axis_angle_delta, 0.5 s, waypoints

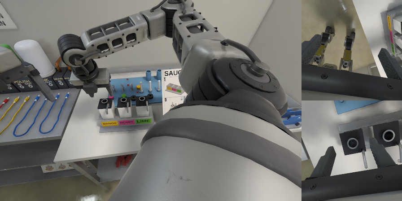R 431 -294 205, 17 -25 -95, -82 -57 0, 65. L 396 -78 335, 0 0 -100, 0 -100 0, 110. Base. Head -61 46. Camera 80 -70 540, 34 -61 -72, -87 -49 0

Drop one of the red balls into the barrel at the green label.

right position: 0.0 0.0 0.0
left position: 0.1 0.1 0.0
base: 4.5 0.0 0.0
head: 0.7 -0.2
